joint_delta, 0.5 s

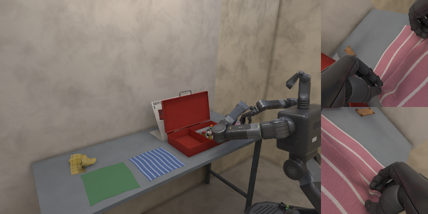R joints 86 42 -82 120 50 -78 65, 482 -98 15, 0 0 -100, 97 25 0, 26, tips 15 26 125, 21 66 125, 4 68 125, -13 66 122, -28 69 109. L joints 77 37 -64 123 50 -93 60, 468 89 60, 0 0 -100, -97 24 0, 0, tips 14 -41 125, 24 -50 126, 6 -51 125, -10 -43 56, -22 -42 51. Torso joints 206. Base. Camera -538 1387 782, 79 -50 -34, -54 -84 -1

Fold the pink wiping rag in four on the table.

R497500498501493502503483t500509500i500490500m500492500r500490500l500490500 Lt503481493i497510496m500508496r500500500l501500500
